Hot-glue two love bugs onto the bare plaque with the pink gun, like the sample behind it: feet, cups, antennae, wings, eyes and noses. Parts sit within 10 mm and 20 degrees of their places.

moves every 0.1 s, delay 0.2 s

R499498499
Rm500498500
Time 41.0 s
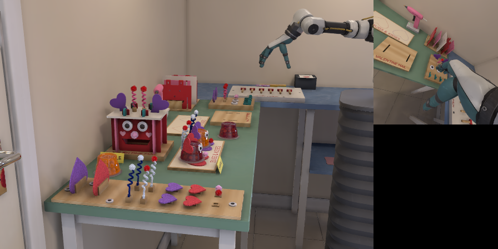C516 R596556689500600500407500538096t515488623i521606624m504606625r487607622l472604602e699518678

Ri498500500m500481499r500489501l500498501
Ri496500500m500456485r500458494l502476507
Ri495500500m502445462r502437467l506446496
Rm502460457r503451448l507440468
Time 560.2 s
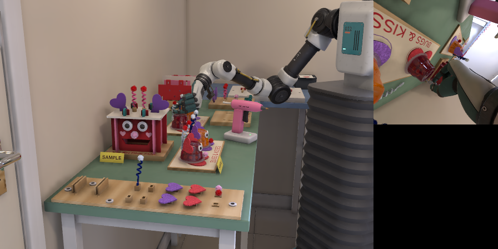C516 R489589618409535479536542416000t515537624i516557625m506544565r490542558l479541553e596579671

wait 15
Rt502505498i500495499l500500501
hold
hold
hold
hold
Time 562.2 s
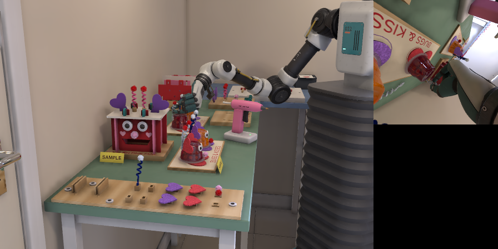C516 R489589618409535479536542416000t516538624i516558626m506545565r490542558l479541553e596579671

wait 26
Rt500504499i501494498
hold
hold
hold
hold
hold
hold
hold
hold
hold
hold
hold
hold
hold
Rt500504499i501495498m500499501r500499501
Rt500503499i501496498
Rm500500502
Rr500500501l500499501
Ri500496499m500500501
hold
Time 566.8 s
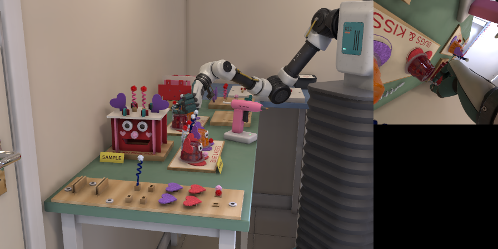C516 R489589618409535479536542416000t516537624i516558625m506544567r490542559l478541554e596579671

Ri500496499m500500501r500500501
Rt500502500i501497500l501500501
Rm500500502r500499502
Rt500501500i500498499l500500502
Rm500499502r500499502
hold
Rm500500501
Rm500500501l501500501
Ri500499500
Rt500501500l500499500
Rt500499500i500501500m500500499l499500499
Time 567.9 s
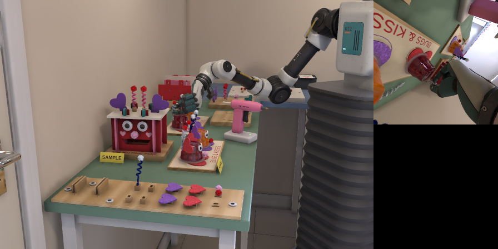C516 R489589618409535479536542416000t516537624i516559626m506543571r491540563l479540557e596579671

Rt500496500i500503500
Rt500494500i499505500
Rt500493500i499506500m500500502r500500501l501500501
Ri500503500r500500502l501499502
Rm500500502l501499502
Rm500500502r500500502l500500502
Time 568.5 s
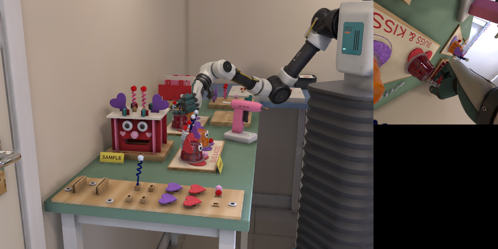C516 R489589618409535479536542416007t515531625i515563626m507544571r491540563l478540557e596579671

hold
Rl500500501
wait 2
R506496500
R512492501
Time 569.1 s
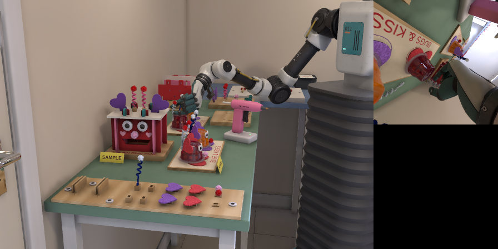C516 R489589618409535479536542416011t515529625i516564626m507543574r491540566l479539560e596579671

R519488503
R523485504
R521487504
R516489503
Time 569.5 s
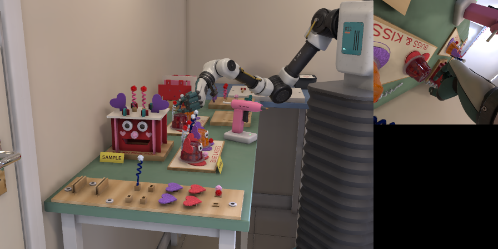C516 R494586619409535479536542416011t515529625i516564626m507543574r491540566l479539560e598579674

R509493501
hold
hold
hold
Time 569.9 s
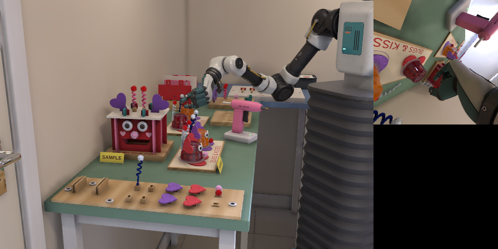C516 R499583620409535479535542416011t515529625i516564626m507543574r491540566l479539560e601578680

hold
R503493500497503493500
R505488502493506486500
R506482503488511477500
R507481503485513472500
R506480502484515469500
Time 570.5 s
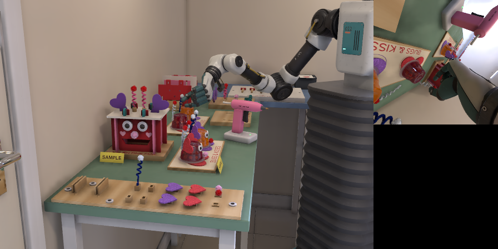C516 R500581620411541480536536414011t515529625i516564626m507543574r491540566l479539560e600577681

R505482501483516468500
R503484499483516468500
R503486497482516468500
R502489496482515468500
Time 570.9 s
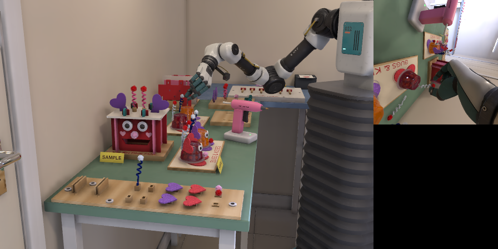C516 R503575622433572484524501403011t515528625i516564626m507543574r491540566l479539560e591568686

R503492494482515468500
R504495493482515468500
R506498491482514468500
R508502491482513468500
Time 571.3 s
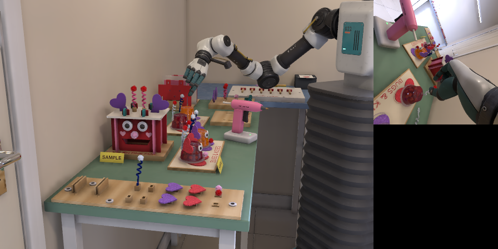C516 R504573620464590475498473404011t515528625i516564626m507543574r491540566l479539560e586565686

R511506490482512467500
R515511490482512466500
R519515489483511466500
R523518488483510467500
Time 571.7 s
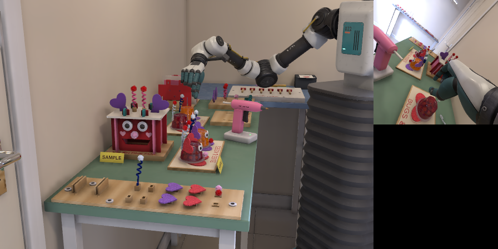C516 R508574616494591460471460413011t515528625i516564626m507543574r491540566l479539560e586564686

R527520487483509466500
R531521486483508466500
R534521485483507465500
R536518483483506465500
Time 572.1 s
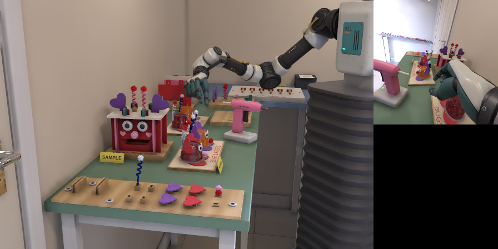C516 R518581611529572437439463430011t515528625i516564626m507543574r491540566l479539560e593568688

R536514482482505466500
R534508482482503468500
R530504482483502470500
R523501486487501476500
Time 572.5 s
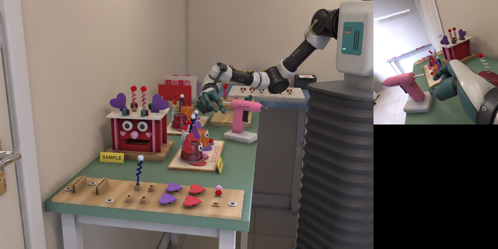C516 R532587604549537421421481442011t515528625i516564626m507543574r491540566l479539560e602574689

R516500490491500483500
R508499495495500491500
hold
R501498499
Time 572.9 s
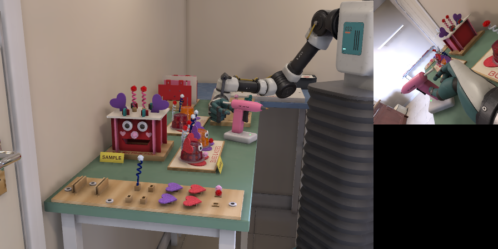C516 R540587599554510417417495445011t515528625i516564626m507543574r491540566l479539560e606577688

hold
hold
Rt500499500i499502500
Rt499491502i500512502m499501512r499499505l500500501
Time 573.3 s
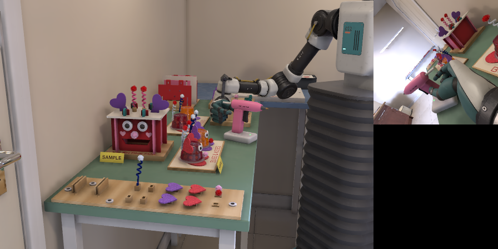C516 R541587599555507416416497445011t515528625i516564626m507543574r491540566l479539560e607577687

Rt499476502i501524502m498509532r499501525l501497513
Rt500466499i502533499m497538546r496527550l499509537
Rt501470496i503526497m497559536r497558548l494542546
Ri505517496m500551516r498558527l492562528
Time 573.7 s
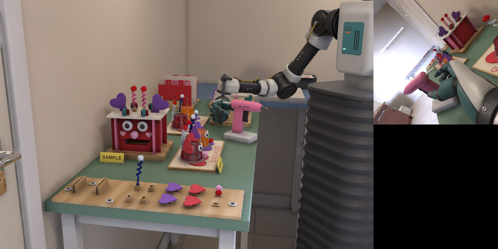C516 R541587599555507417416497445038t514512627i516583628m505547599r490539584l479536569e607577687

Rt500492498i504507498m501524501r501534506l495550505
Rm501509499r501515498l499525494
Rr500509498
Rl500505497
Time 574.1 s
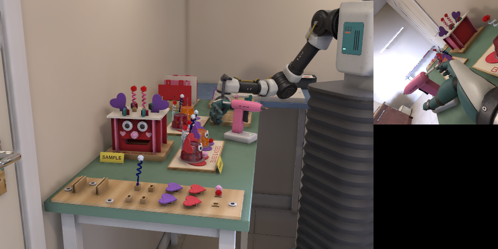C516 R541587599555507417416497445096t515488623i521605624m504603625r487599623l472597606e607577687

Rl500504498
Rr500501500
hold
hold
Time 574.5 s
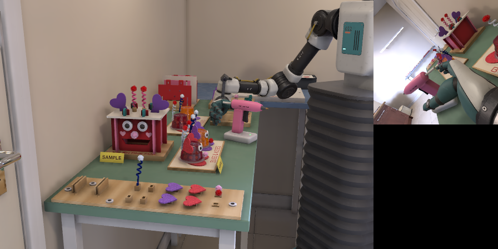C516 R541587599555507417416497445096t515488623i521606624m504606625r487607621l472605602e607577687

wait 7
R508502488t500510501i500490501m500488500r500489500l500492504
R515505477m500487500r500488500l500491505
R521506468t500508501m500489500r500489500
R521504467m500499500l500496502
R520502469t500510501i500494501m500498500
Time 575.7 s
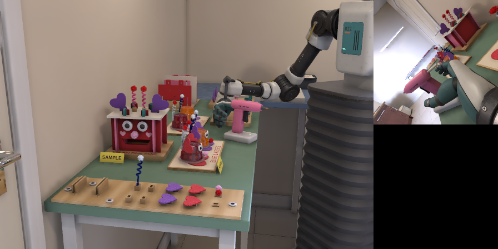C516 R544588594555507417417497445084t515497624i521596625m504595625r487596621l472597606e609579685

R518501473t500501500i500498500m500499500
R513500480t500508501i500495501m500496501
R509500486t500498500i500500499m500500501
Ri500500499m500501500
